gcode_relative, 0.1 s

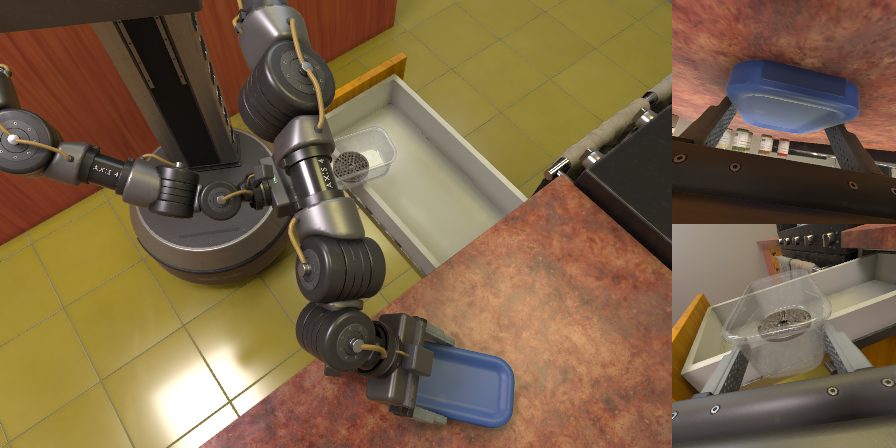R 379 358 826, -22 97 -14, 97 22 0, 77. L 786 462 893, 26 68 -68, -93 36 1, 97. Camera 863 305 1594, -44 6 -90, 15 99 -1

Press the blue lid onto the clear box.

T1 G91 G1 X0.0 Y0.0 Z0.0 A0.0 B0.0 C0.0 S68.9
T2 G91 G1 X-0.3 Y-0.1 Z5.4 A-0.5 B-0.2 C-2.2 S88.0
